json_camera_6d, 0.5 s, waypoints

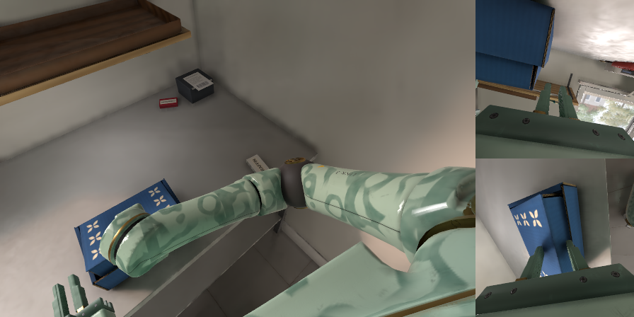R -208 166 521, -31 23 92, 52 85 -4, 45. L -332 249 447, -61 -55 57, -79 49 -38, 16. Base. Camera 622, 0 -63 -78
{"right": {"position": [-0.208, 0.166, 0.521], "rotation": [0.795, -0.469, 0.386, 0.522, 0.852, -0.038], "gripper": 0.045}, "left": {"position": [-0.332, 0.249, 0.447], "rotation": [0.070, 0.682, 0.728, -0.787, 0.487, -0.380], "gripper": 0.016}, "base": [0.000, 0.000, 0.000]}

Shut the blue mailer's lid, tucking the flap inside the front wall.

{"right": {"position": [-0.205, 0.182, 0.531], "rotation": [0.795, -0.472, 0.380, 0.594, 0.732, -0.334], "gripper": 0.096}, "left": {"position": [-0.332, 0.249, 0.447], "rotation": [0.070, 0.682, 0.728, -0.788, 0.486, -0.379], "gripper": 0.016}, "base": [0.000, 0.000, 0.000]}
